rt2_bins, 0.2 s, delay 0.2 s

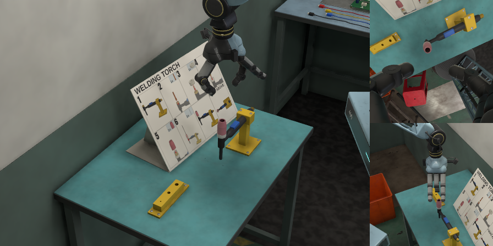R 537 -137 326, -5 -7 -100, -86 -51 8, 59, tips 0 -42 167, 30 121 161, 0 40 169, -30 120 161. Camera 631 1297 1196, 1 -82 -57, -100 -1 0

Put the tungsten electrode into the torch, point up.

0 128 128 128 128 128 128 154 128 128 129 128 129 128 128 128 128 128 127 129
